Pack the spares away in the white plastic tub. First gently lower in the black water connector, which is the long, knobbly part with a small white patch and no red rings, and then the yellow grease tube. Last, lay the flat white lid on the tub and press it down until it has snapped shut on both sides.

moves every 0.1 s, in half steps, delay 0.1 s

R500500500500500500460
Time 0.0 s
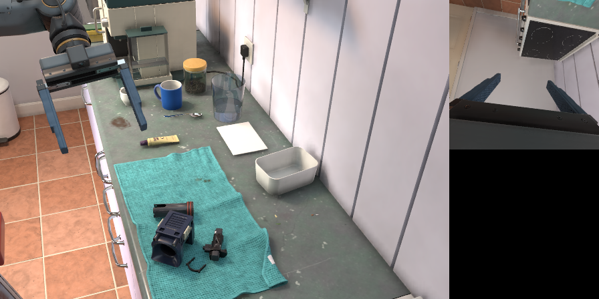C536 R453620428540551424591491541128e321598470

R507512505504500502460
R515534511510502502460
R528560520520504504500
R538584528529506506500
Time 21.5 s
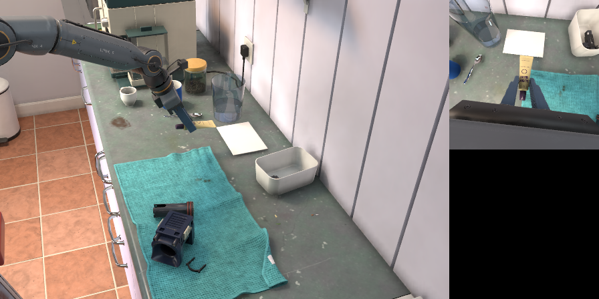C536 R482709579542588523534509406029e376605501

R604486454506498498500
R605486456506498498500
R606486454506498498500
R604488454504498499500
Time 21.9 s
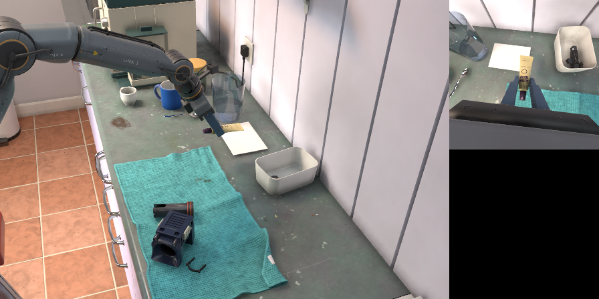C536 R504706569541587528536512408029e387610499

R604488454504498499500
R602490456504496499500
R601492457506496498500
R596500458506498498500
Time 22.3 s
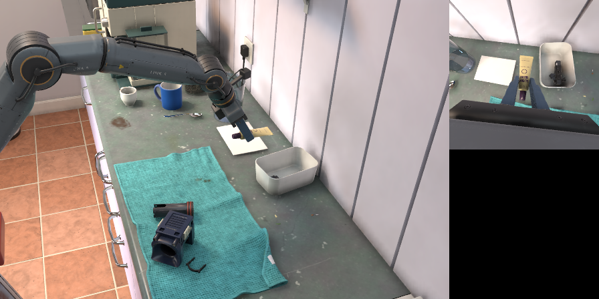C536 R526704559540586531539515409029e401617498

R590508461504498499500
R582518466504498499500
R568524472
R547522480
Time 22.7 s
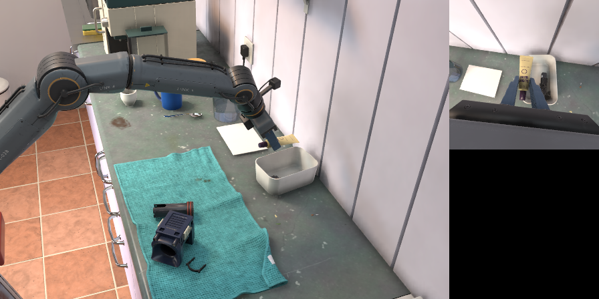C536 R544707551540585535540518410029e415628496

R529520488502500499500
R513512494
R507508496
hold
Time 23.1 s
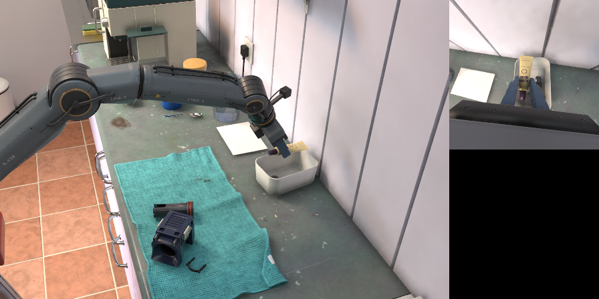C536 R549710549540585535540518410029e421634495

hold
hold
R500518500
R498538501
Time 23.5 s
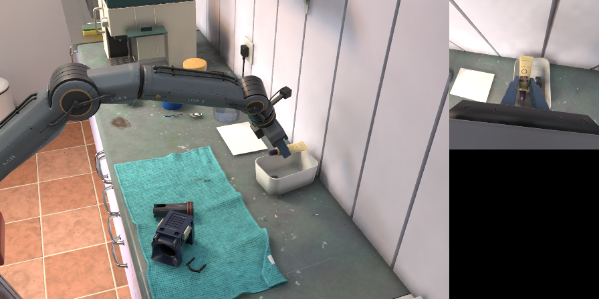C536 R550711549540584535540518410029e421634495

R498554501
R500556500
R500556500
R500546500
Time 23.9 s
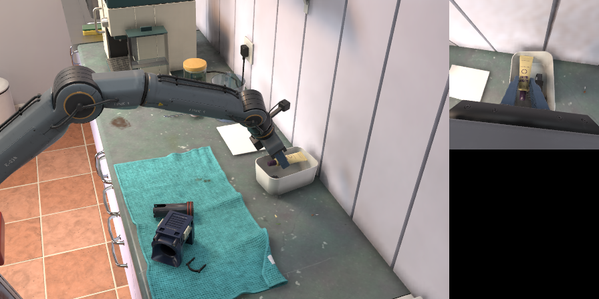C536 R550722549540585535540518410029e423636495

R500534500
R500528500
R500522500
R500518500
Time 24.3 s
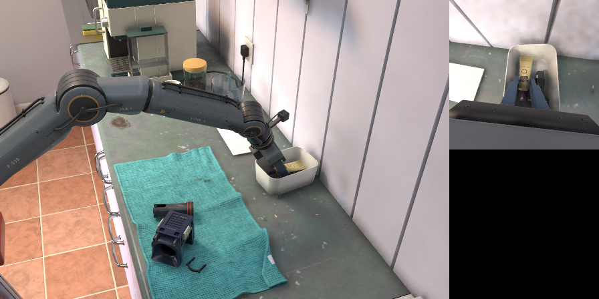C536 R550729549540585535540518410029e424638496

R500510500
hold
hold
R499500498500500500510
R499500498500500500508
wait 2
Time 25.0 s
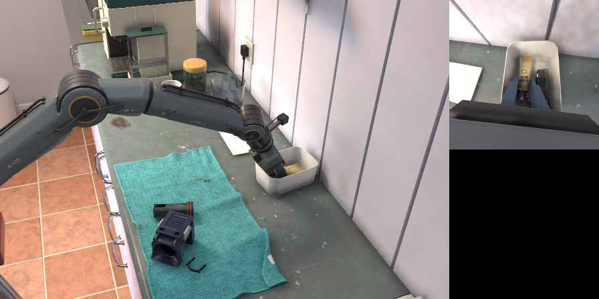C536 R550731549540585535540518410029e425639496

hold
hold
R500496500
R500482500
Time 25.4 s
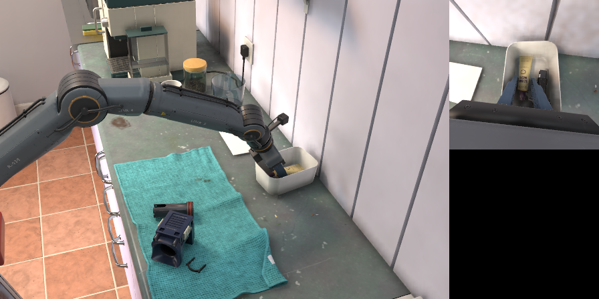C536 R550731549540585535540518410037e425639496

R500464500
R500442500
R501428502
R500428500
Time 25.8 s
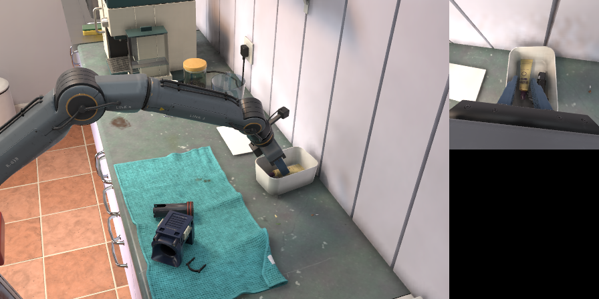C536 R550724549540584535540518410037e423637496

R500438500
R500456500
R500468500
R500484500
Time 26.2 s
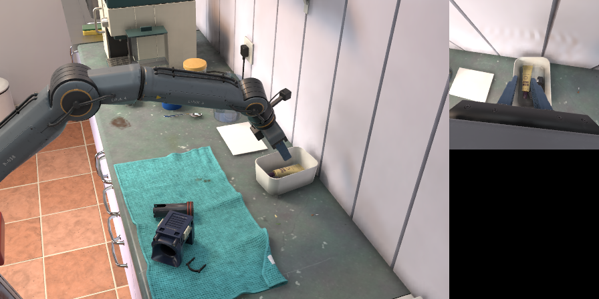C536 R550711549540585535540518410037e421634495

hold
R500500500
hold
hold
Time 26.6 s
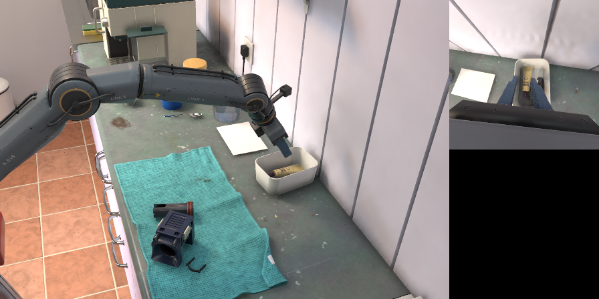C536 R550709549540585535540518410037e421634495

hold
R492496515502492499540
R484492533500484497540
R474488549500476494540
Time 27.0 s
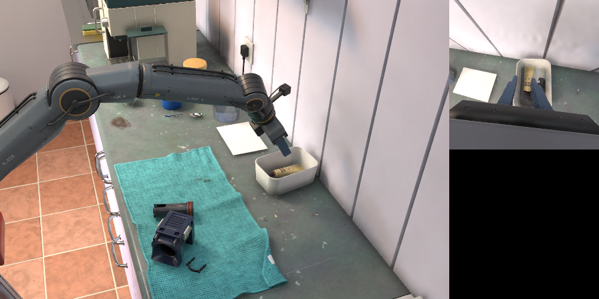C536 R548708551539584537544518412037e421634495

R469490559500468494540
R465494560500462494540
R465500560500462494540
R465502554502462493539
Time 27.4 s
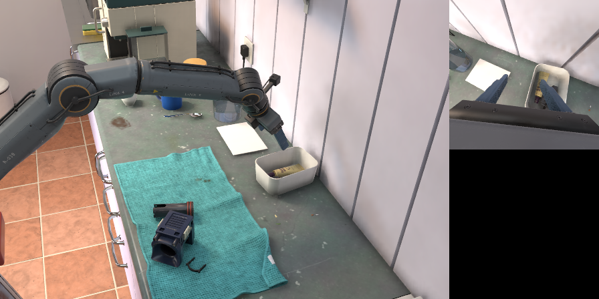C536 R542707563533583545564516424099e419633497

R467506553503462495500
R466510549502462496500
R467512547500460494500
R467512545502460493500
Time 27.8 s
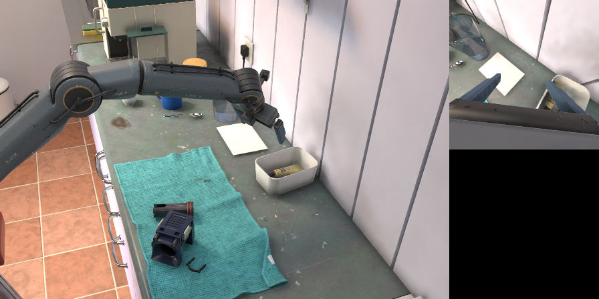C536 R535708574523581553582513445128e420635500

R469518541502462493500
R468518539500462494500
R469520538502464496500
R471522539502464496500
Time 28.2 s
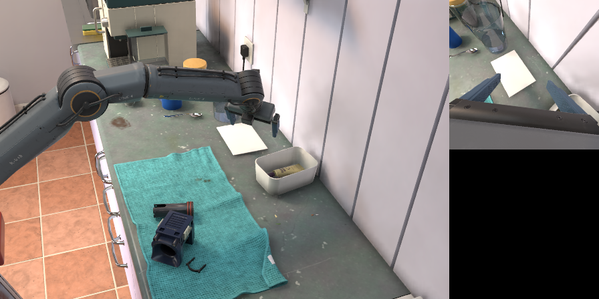C536 R528712582511581558595509470128e423640503

R472522538500464494500
R475526538500464494500
R476528537503466495500
R478530538502468496500
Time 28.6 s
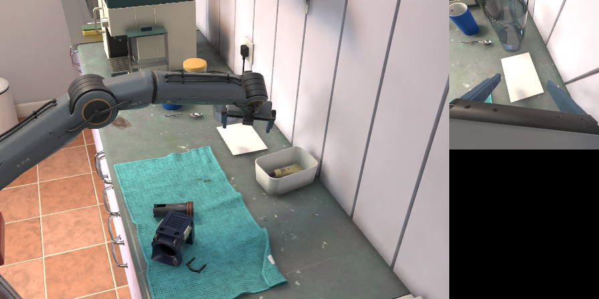C536 R523717590499580560600505496128e426647507

R482532540500468494500
R489536539500470494500
R495536537502474496500
R498530531502482499500
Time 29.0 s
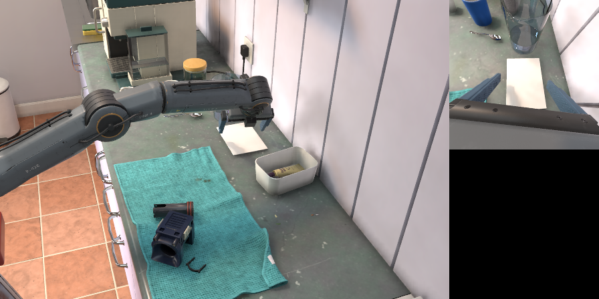C536 R520724598489580558598501518128e431660512

R500522521502490499500
R501514510502496499500
R502508506502498499500
R503504503500498500500
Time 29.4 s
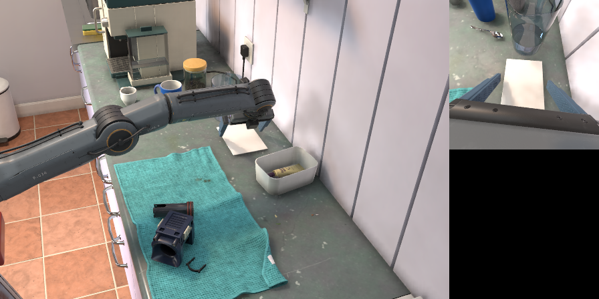C536 R519728602485580558597500525128e435673516

hold
hold
hold
hold
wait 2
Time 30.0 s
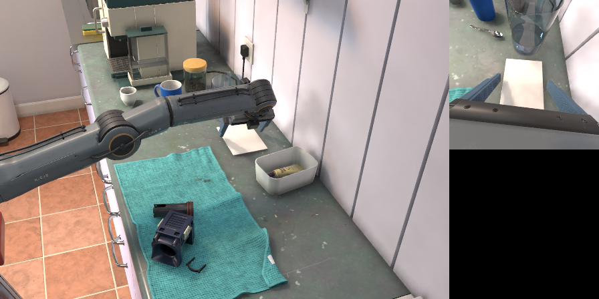C536 R520729603485580558597500526128e435677516

R499506498
R499510498
R500510500
R500510500
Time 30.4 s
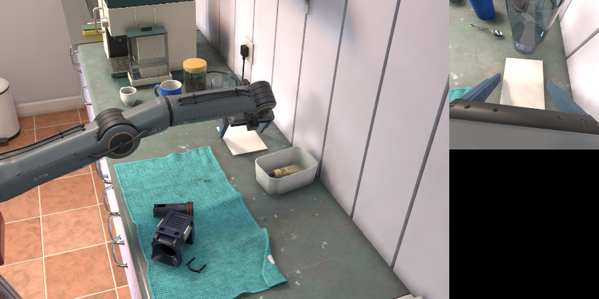C536 R520730603485580558597500526128e435676516

R500512500
R500512500
R500512500
R500512500
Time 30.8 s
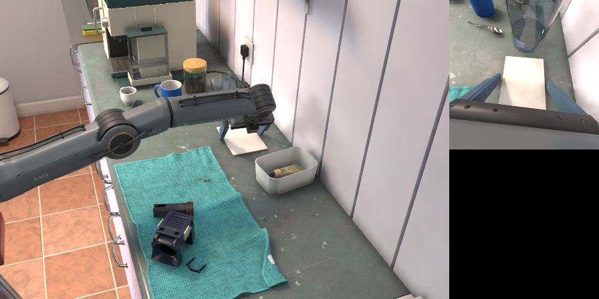C536 R520733603485580558597500526128e435676516

R500510500
R500500500
hold
hold
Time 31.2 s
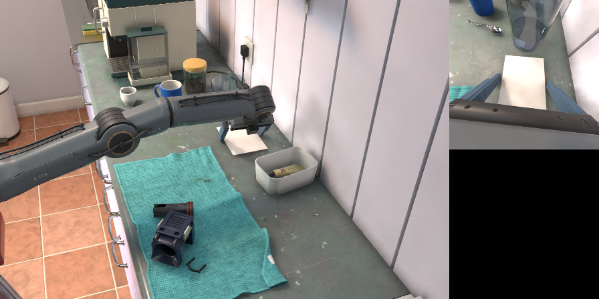C536 R520733603485580558597499526128e435675516

hold
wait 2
R499500498500500500497
hold
hold
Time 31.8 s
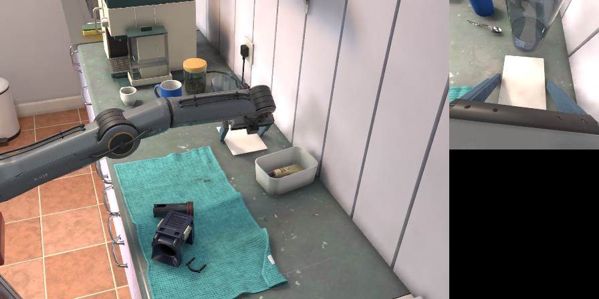C536 R520733603485580558597500526128e435676516

R500500500500500500496
hold
R500500500500500500497
hold
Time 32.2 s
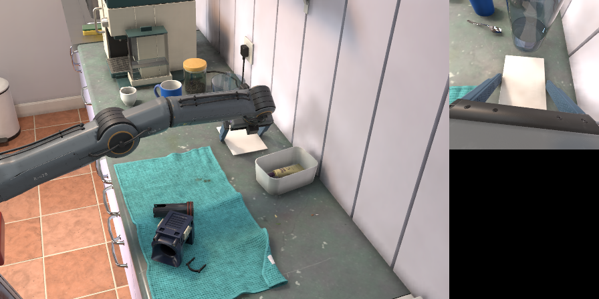C536 R520733602485580558597499526124e435675516

R500500500498500501497
hold
hold
hold
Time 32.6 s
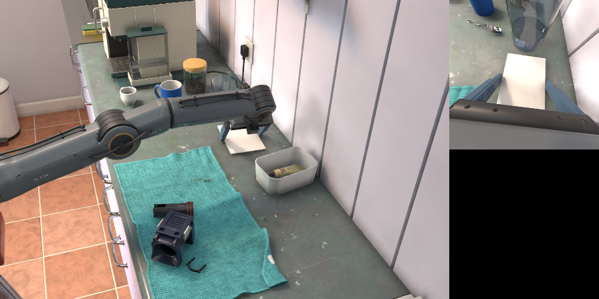C536 R520733602485580557597500526120e435677516

hold
R499478493500500500490
R497454484500500500490
R493422471500500500490
R495410464500502500500
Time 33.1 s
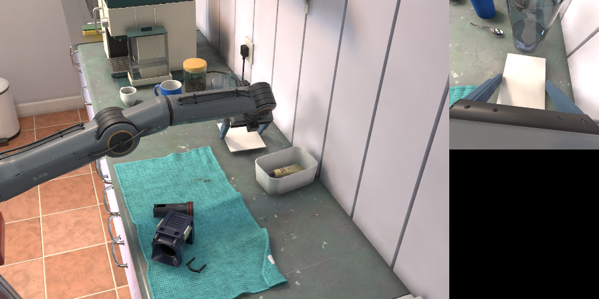C536 R519729601485580557597500526120e435673515

R504410454500512500500
R518428447500522500500
R528452444498532501500
R533472447498536501500
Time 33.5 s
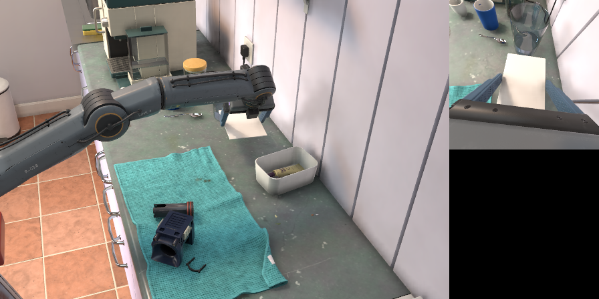C536 R520711592490580559598500517120e431656509

R533484450500538500500
R534488451499540498500
R533490453499540498500
R533492453497540500500
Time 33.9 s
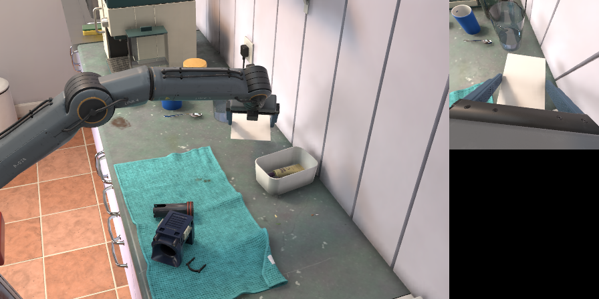C536 R527707581506580560600500490120e425642502

R532492451500540500500
R531494454500540500500
R531494454500540500500
R531496454497540500500
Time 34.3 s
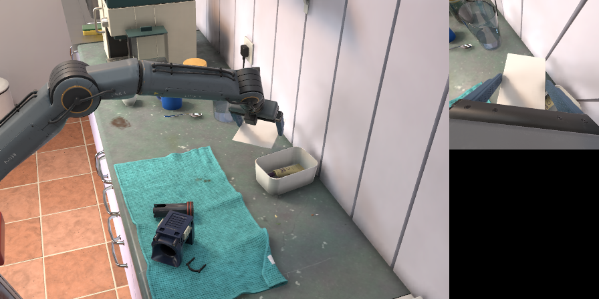C536 R534705571522580556592501462120e420634498

R530498452497540500500
R530500455500538500500
R530504455500536500500
R528504456499534498500
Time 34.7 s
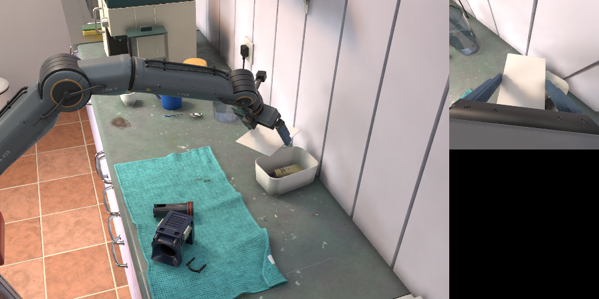C536 R541705562537580547578501437120e416629496

R527508458497532500500
R527514458498532501500
R530520458500530500500
R529522464500526500500
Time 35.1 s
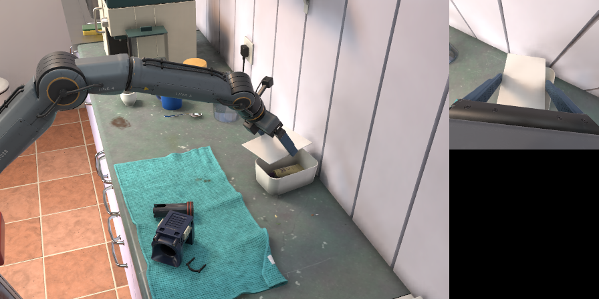C536 R546707552547580537561501421120e415628495

R523522472499520498500
R517520480499512498500
R511512488500506500500
R506506495500504500500
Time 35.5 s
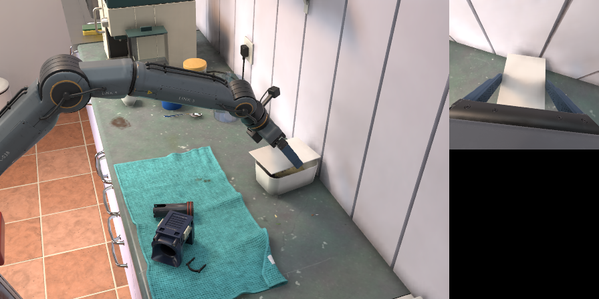C536 R551711546552580530549501413120e417629495

R502502499
hold
hold
hold
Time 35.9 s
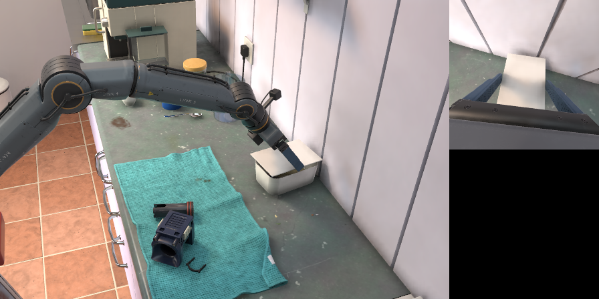C536 R552712545553580529547501412120e417630495

R503508500
R504516499
R503520500
R500518500
R500516500499500498500
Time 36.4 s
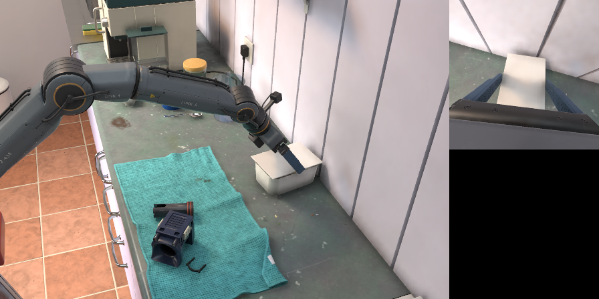C536 R553715545553580529547501412120e418631495

R500514500
R498516501
R500522500
hold
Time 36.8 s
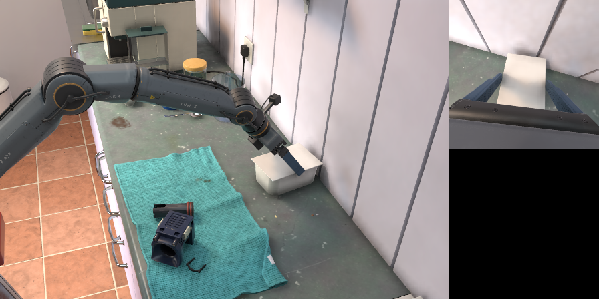C536 R553716545554579528547500412120e418631495

R500524500
R500522500
R500520500
R500512500
R500504500
R500498500
R500492500
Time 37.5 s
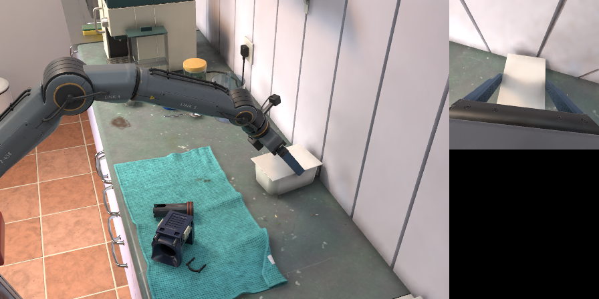C536 R553716545554579529547500412120e418631495

R500490500
R500490500
hold
hold
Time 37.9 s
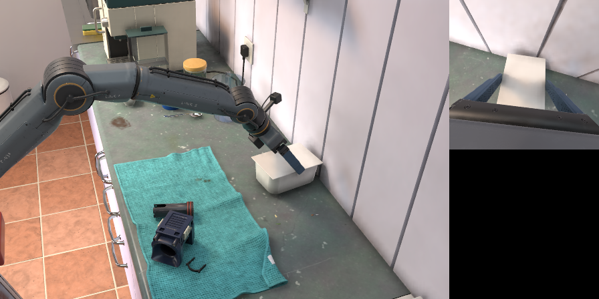C536 R553715545553580528547500412120e418631495

hold
R500502500
R500506500
R500510500
R498508501
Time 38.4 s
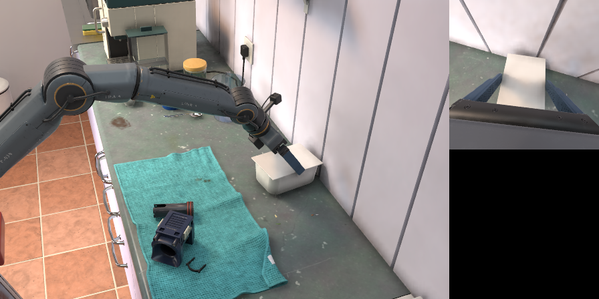C536 R553716545553580528547500412120e418631495

hold
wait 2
R499502498
R499504498500500503510
hold
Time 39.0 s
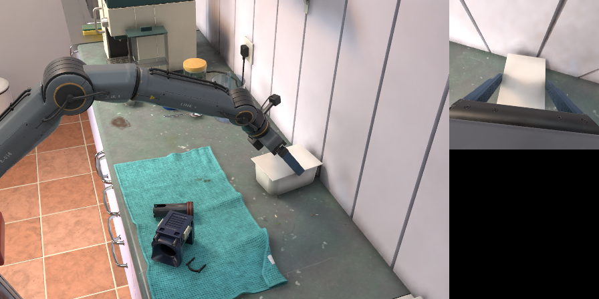C536 R553716546554579528547500412120e418631495

hold
hold
R500500500500500500500
hold
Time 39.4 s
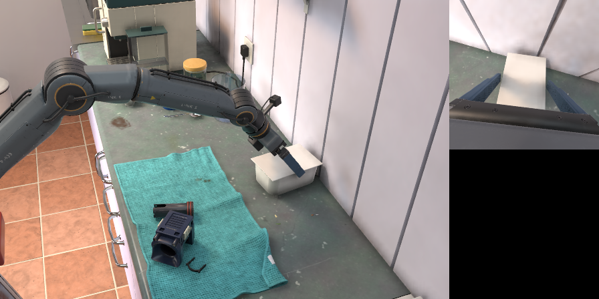C536 R553717545553580528547500412128e418631495

R500496500
R500480500
R497460500
R483440493
